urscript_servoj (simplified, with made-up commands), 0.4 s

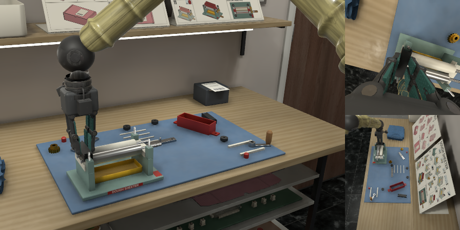R joints 158 48 -17 98 -46 -51 -110, 608 -685 133, 0 0 -100, -97 -23 0, 22. Torso joints 601. Base. Camera 653 220 562, -28 -89 -37, -96 29 3
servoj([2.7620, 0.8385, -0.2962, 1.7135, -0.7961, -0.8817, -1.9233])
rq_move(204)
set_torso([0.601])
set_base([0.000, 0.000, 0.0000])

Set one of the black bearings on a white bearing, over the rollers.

servoj([2.7565, 0.8400, -0.2984, 1.7168, -0.8004, -0.8695, -1.9203])
rq_move(224)
set_base([0.000, 0.000, -0.0002])
